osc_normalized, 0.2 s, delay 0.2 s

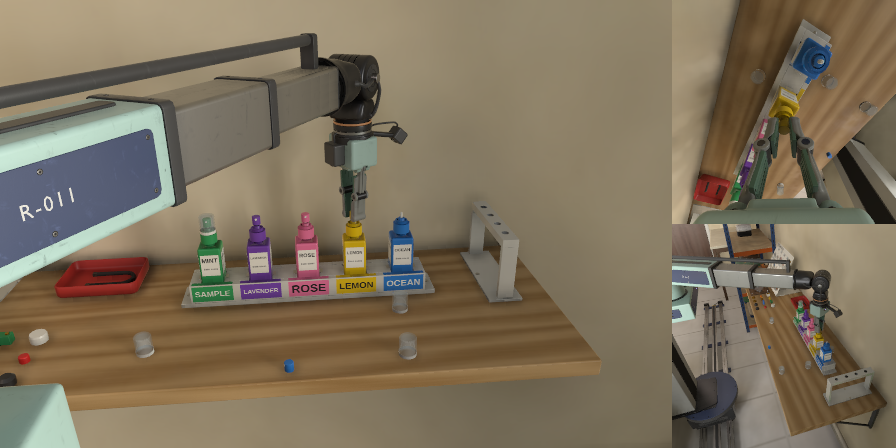R 700 -398 159, 0 0 -100, -88 -48 0, 13. Camera -198 -315 530, 91 -5 -40, -7 -100 -3

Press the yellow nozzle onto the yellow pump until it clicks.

[-0.006, 0.000, 0.037, 0.000, 0.000, 0.000, 0.99]
